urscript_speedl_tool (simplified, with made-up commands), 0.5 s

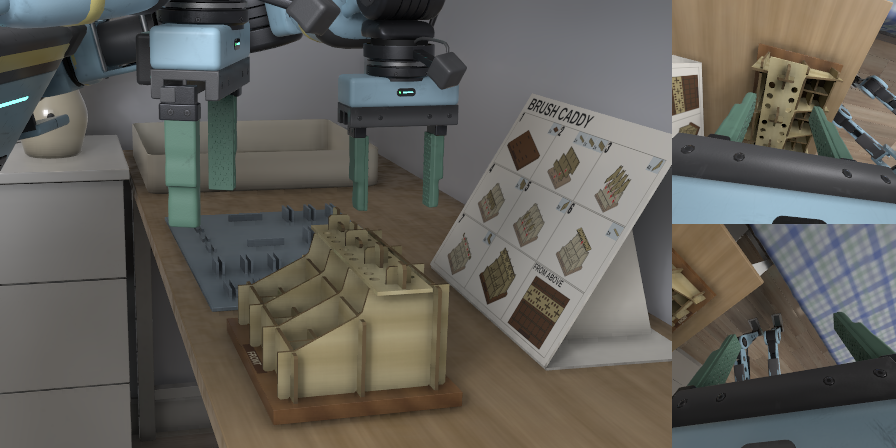R -93 158 732, 0 100 1, -10 1 -99, 110. L 64 220 1007, 1 100 -1, -96 1 -27, 63. Base. Camera 1200, 0 24 97, 100 -2 0

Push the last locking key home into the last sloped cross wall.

right: speedl(in_tool([0.000, 0.000, 0.000, 0.00, 0.00, 0.00]), a=5)
right: rq_move(0)
left: speedl(in_tool([-0.195, 0.000, -0.064, 0.00, 0.00, 0.00]), a=5)
left: rq_move(93)
set_base([0.000, 0.000, 0.000])
